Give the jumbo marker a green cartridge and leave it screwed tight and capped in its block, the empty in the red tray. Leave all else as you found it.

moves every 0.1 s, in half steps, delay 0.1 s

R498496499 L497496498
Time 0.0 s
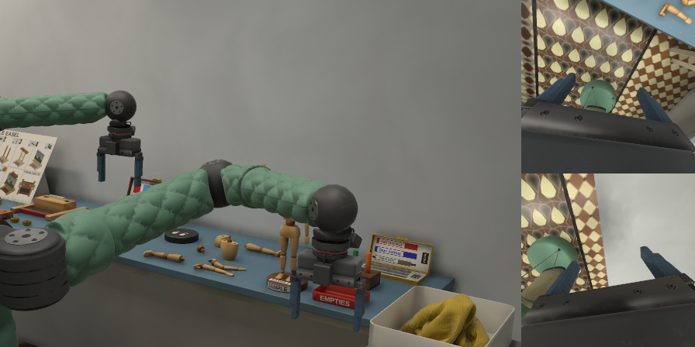C511 R534629565500600500591500459110e475585673 L403605748500600500591500459110e278565744

R498494499 L497494498
R497486498e491498509 L498486499e510496503
R496474499e491486509 L498474499e509484504
R497460500e491474509 L497462498e509472504
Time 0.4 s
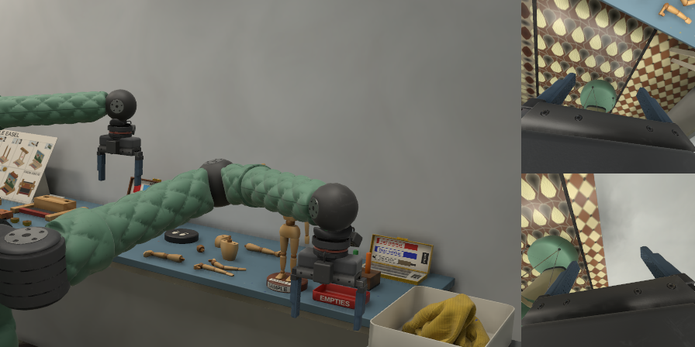C511 R534628564500600500591500459110e475585673 L404604748500600500591500459110e278565744

R498452499e493466507 L497454498e509466504
R497444498e493460507 L496444499e510460503
R497438498e493458507 L497438500e512456501
R498444499e493462507 L498444499e510460503
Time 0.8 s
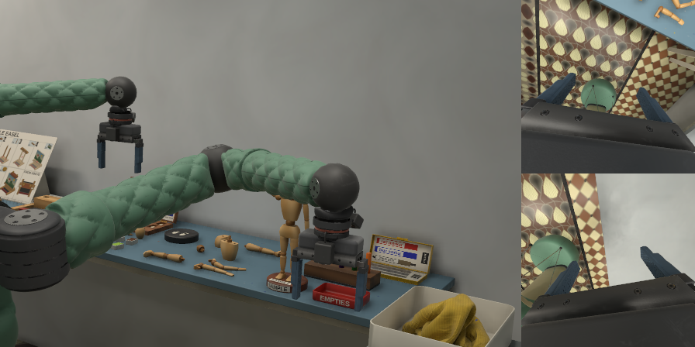C511 R534618564500600500591500459110e475576673 L403594748500600500591500459110e278556744

R498450499e491464509 L498452499e510462503
R498454499e491466509 L497454498e510464503
R497454500e491468509 L497456498e510466503
R497458500e491470509 L497458498e509468504
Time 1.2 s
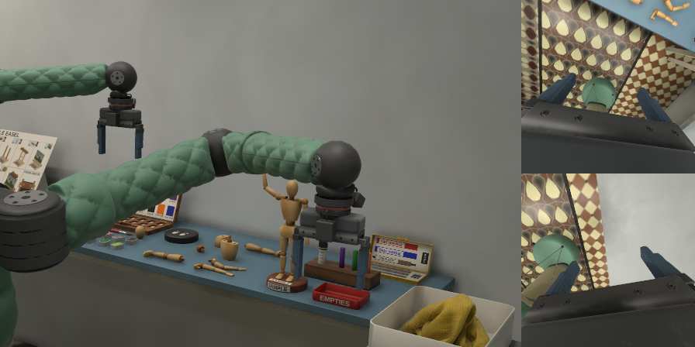C511 R534608565500600500591500459110e475566673 L403584748500600500591500459110e278546744

R497456498e491468509 L497456500e509466504
R497452498e493466507 L497452500e510464503
R497454498e493468507 L497454498e510466503
R498458499e491470509 L497458498e509468504
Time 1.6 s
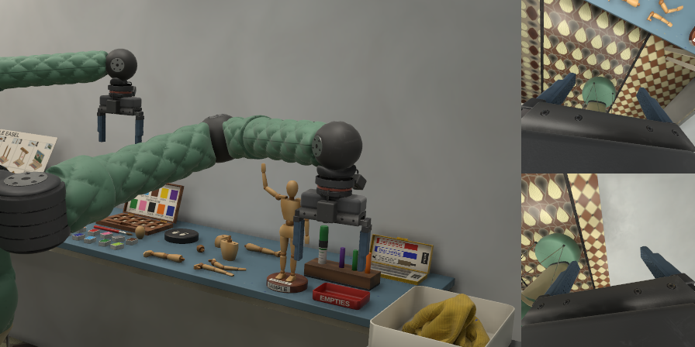C511 R534598565500600500591500459110e475556673 L403574748500600500591500459110e278535743

R498454499e491468509 L497456498e509466504
R498452499e491466509 L498454499e510464503
R497454498e491468509 L497456498e510466503
R497458498e491472509 L497458498e511470505
